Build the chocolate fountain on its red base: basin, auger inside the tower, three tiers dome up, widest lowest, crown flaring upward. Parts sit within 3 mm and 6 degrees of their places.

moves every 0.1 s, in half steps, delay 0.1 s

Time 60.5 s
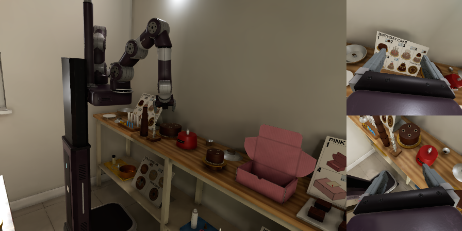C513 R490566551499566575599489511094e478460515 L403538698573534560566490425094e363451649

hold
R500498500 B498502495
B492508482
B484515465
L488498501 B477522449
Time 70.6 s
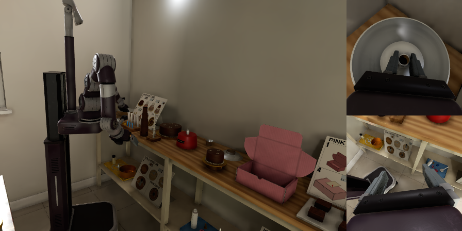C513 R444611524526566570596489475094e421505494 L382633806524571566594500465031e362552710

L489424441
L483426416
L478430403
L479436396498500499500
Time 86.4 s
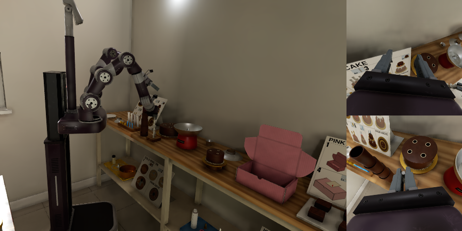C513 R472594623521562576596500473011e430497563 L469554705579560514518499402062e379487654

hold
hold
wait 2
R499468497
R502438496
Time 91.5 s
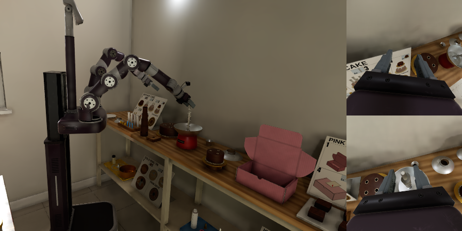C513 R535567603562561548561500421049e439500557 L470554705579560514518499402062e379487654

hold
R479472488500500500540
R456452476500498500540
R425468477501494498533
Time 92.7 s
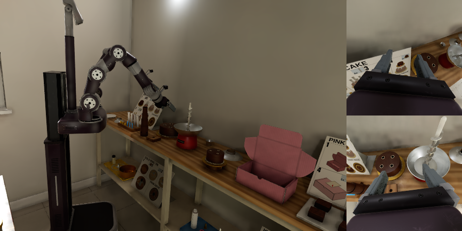C513 R491578603549560564579500439094e421490552 L469554705579560514518499402062e380486654

R404574518501466498500e528528511
R404574515502466501500e535532515
R403572513502466501500e540536517
R401574512503468499500
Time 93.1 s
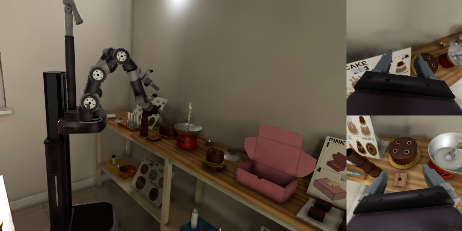C513 R472593607533559574591500459094e428496555 L470554705579560514518500402062e380487654

R403574513503468499500
R407572517502470501500e531558528 Le502500501
R415568523502474501500e501562525 Le502498501
R439550524502484501500e483552521 Le504498502
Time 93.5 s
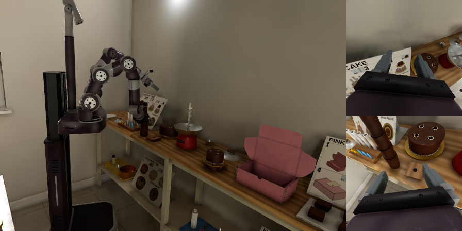C513 R453608611517557580598500479094e433508561 L470554705579560514518500402062e380486654

R464532523500492500500e486534520
R483516516e490518515
R493508510e490508506 Le498504499
Re496502500
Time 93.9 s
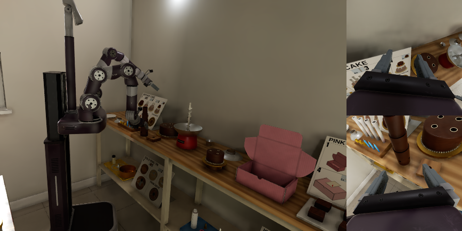C513 R446614615513557581599500484094e431513564 L469554705579560514518500402062e380487654

hold
hold
hold
R501504525500498500500
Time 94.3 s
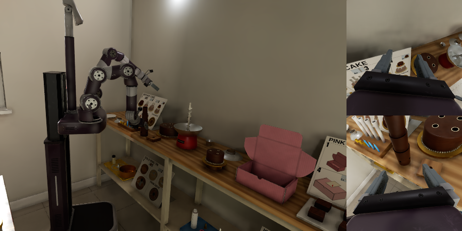C513 R446615616513557581599500484094e430513564 L469554705579560514518499402062e380487654

R504512551e488520530 Le500498500
R504518564e485524540
R504516569e488526543 Le500500500
R504518569
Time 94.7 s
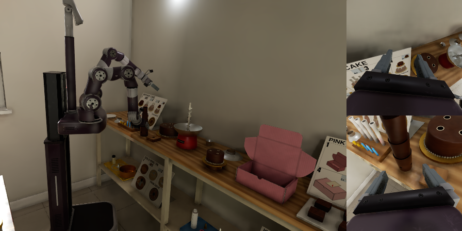C513 R448618628512558581599500485094e428518572 L469554705579560514518499402062e380487654

R507518568
R507516563
R506514556
R502510537
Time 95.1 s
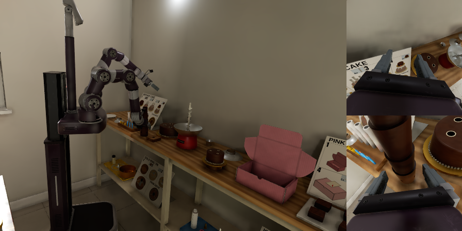C513 R450622642512558581599500485094e428523580 L469554705579560514518499402062e380487654

R501504521
R501500507
hold
R499498497
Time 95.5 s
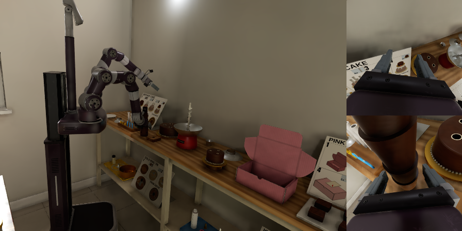C513 R450623645512558581599500485094e427524582 L469554705579560514518499402062e379487654

hold
R499498497502502501460
R499498497502500501460
R499498497500500500460
R499498497500500500460
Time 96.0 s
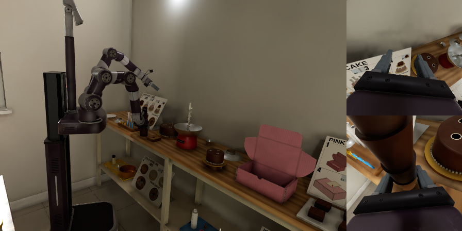C513 R450623645512557581599500485060e427524582 L469554705579560514518499402062e380487654

R499498497500500500490
R499498497500500500490
R498498499500500500490
hold
hold
R499498497
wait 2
R503466495
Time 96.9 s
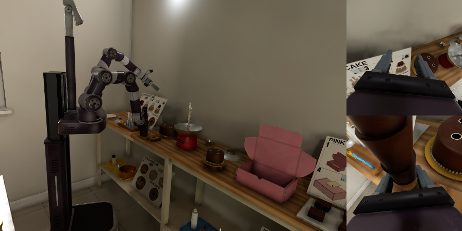C513 R450623645512557581599501485060e427525582 L469554705579560514518499402062e380487654

R507434490500502500500
R520406481501504498500
R533400469501506498500
R547400463500510500500
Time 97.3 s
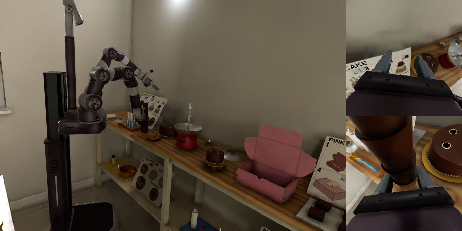C513 R453610642514557581599500483060e424511574 L469554705579560514518499402062e379487654

R561404461500514500500
R568410460500516500500
R571412459500520500500
R573412455501522498500
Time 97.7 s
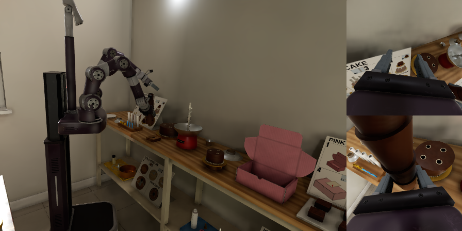C513 R466591634522558579596500473060e420499564 L470554705579560514518499402062e380487654

R575414456501524498500
R575414456501524498500
R576416457500524500500
R577414455500524500500
